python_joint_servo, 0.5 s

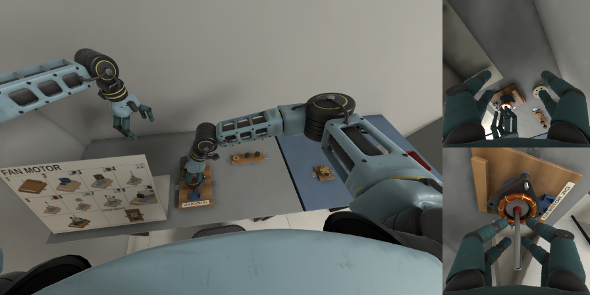R joints 79 17 -105 101 -95 51 68, 361 90 909, -10 42 -90, -97 -24 -1, 27, tips 18 -20 131, 19 23 131, -19 16 131, -19 -16 131. L joints 102 46 -107 88 -82 83 8, 528 245 1033, 0 0 -100, 85 -53 -1, 78, tips 19 47 131, 19 -47 131, -19 -47 131, -19 48 131. Torso joints 768. Base. Head -8 57. Camera 124 -8 1454, 53 -8 -84, -14 -99 0
right.servo_j([1.375, 0.304, -1.824, 1.756, -1.666, 0.884, 1.194])
right.gripper.move(0.027)
right.move_thumb(0.018, -0.020, 0.131)
right.move_index(0.019, 0.023, 0.131)
right.move_middle(-0.019, 0.016, 0.131)
right.move_ring(-0.019, -0.016, 0.131)
left.servo_j([1.781, 0.809, -1.863, 1.538, -1.423, 1.441, 0.137])
left.gripper.move(0.078)
left.move_thumb(0.019, 0.047, 0.131)
left.move_index(0.019, -0.047, 0.131)
left.move_middle(-0.019, -0.047, 0.131)
left.move_ring(-0.019, 0.048, 0.131)
torso.move(0.768)
base.move(0.000, 0.000, 0.000)
head.move(-0.138, 0.998)

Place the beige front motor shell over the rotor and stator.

right.servo_j([1.559, 0.501, -1.762, 1.895, -1.475, 1.086, 1.028])
right.gripper.move(0.033)
right.move_thumb(0.018, -0.025, 0.131)
right.move_index(0.019, 0.025, 0.131)
right.move_middle(-0.019, 0.025, 0.131)
right.move_ring(-0.019, -0.025, 0.131)
left.servo_j([1.645, 0.469, -1.900, 1.393, -1.451, 1.290, 0.335])
left.gripper.move(0.079)
left.move_thumb(0.019, 0.048, 0.131)
left.move_index(0.019, -0.048, 0.131)
left.move_middle(-0.019, -0.048, 0.131)
left.move_ring(-0.019, 0.047, 0.131)
torso.move(0.765)
